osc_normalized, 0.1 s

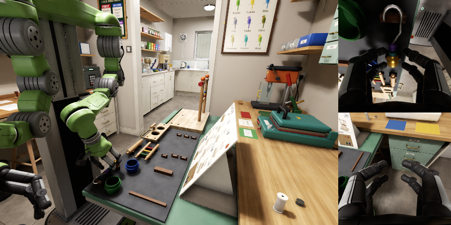R 471 -401 186, 77 28 -57, 34 -94 0, 30, tips 18 -23 147, 18 23 146, -18 22 146, -18 -22 147. L 328 -103 48, 2 34 -94, -99 -10 -6, 34, tips 18 25 147, 18 -25 146, -18 -25 147, -18 25 146. Base. Camera 775 -465 462, -42 85 -33, 89 45 3

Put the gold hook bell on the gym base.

[0.000, 0.000, 0.000, 0.000, 0.000, 0.000, 0.53, 0.000, 0.000, 0.000, 0.000, 0.000, 0.000, 0.000, 0.000, 0.000, 0.000, 0.000, 0.000, 0.002, 0.005, -0.015, 0.000, 0.000, 0.000, 0.47, 0.000, 0.000, 0.000, 0.000, 0.000, 0.000, 0.000, 0.000, 0.000, 0.000, 0.000, 0.000, 0.000, 0.000, 0.000]
